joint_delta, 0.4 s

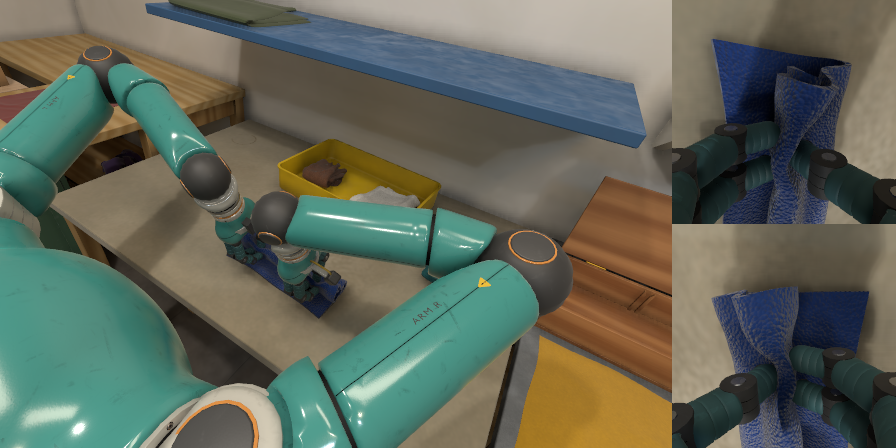R joints 128 58 -81 136 76 -89 -71, 430 -75 835, 41 -1 -91, -91 1 -41, 5, tips 0 -11 144, 12 11 145, -12 11 145. L joints 136 59 -90 136 -101 81 108, 431 71 838, 40 -1 -92, 92 -1 40, 4, tips 0 11 144, 12 -10 145, -12 -11 145. Torso joints 315. Base. Camera 55 -318 1342, 68 38 -62, 55 -83 10

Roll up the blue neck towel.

R496498499509500499510495t500522487i500484492m500483492 L497498502507505501507496t500479488i500516493m500517492 B500500500
